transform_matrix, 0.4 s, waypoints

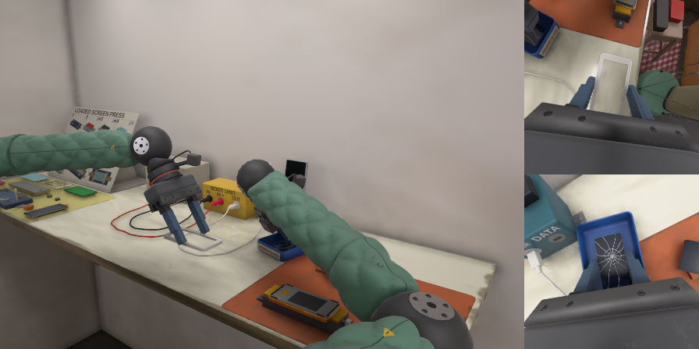R 808 329 881, 55 7 -83, 12 -99 -1, 49. L 550 342 950, 20 -52 -83, -93 -37 0, 58. Camera 234 -439 1297, 51 82 -25, 85 -53 0
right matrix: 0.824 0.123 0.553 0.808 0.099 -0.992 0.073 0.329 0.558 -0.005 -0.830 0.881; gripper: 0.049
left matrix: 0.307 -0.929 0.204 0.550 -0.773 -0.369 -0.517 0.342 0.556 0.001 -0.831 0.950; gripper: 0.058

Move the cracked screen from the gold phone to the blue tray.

right matrix: 0.824 0.123 0.553 0.808 0.099 -0.992 0.073 0.329 0.558 -0.006 -0.830 0.883; gripper: 0.064
left matrix: 0.307 -0.930 0.205 0.550 -0.772 -0.369 -0.517 0.342 0.556 0.001 -0.831 0.950; gripper: 0.048
